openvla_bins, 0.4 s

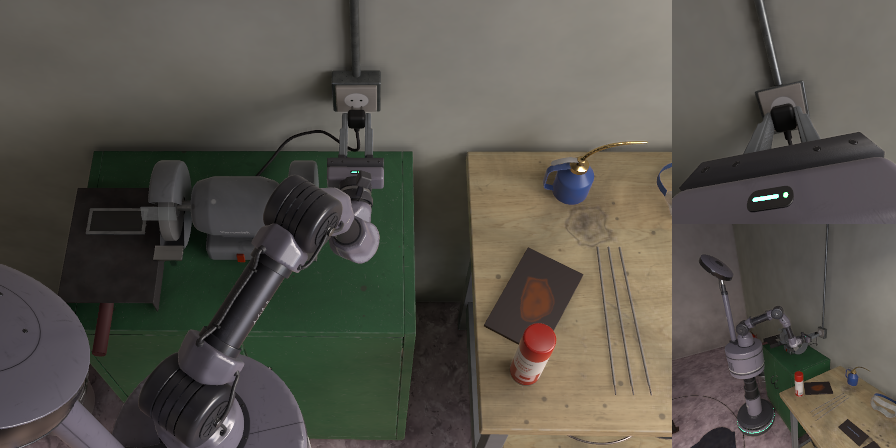R 42 -209 1822, 3 -91 40, 100 1 -5, 35. Camera 1763, -4 -47 -88

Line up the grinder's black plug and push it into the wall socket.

128 117 133 128 128 128 3
